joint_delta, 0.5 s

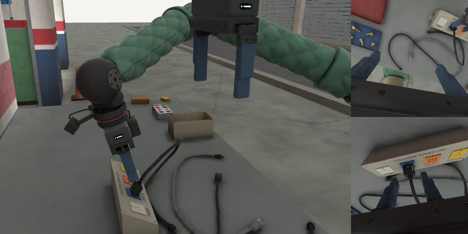R joints -60 146 53 85 127 -85 45, 838 -234 113, -26 3 -97, -13 -99 0, 44. L joints 120 22 -94 89 117 -97 68, 745 -39 344, 0 0 -100, 0 -100 0, 110. Torso joints 494. Camera 994 369 445, -38 -87 -32, -92 40 1

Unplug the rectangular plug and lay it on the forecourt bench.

R487496490518489528507500
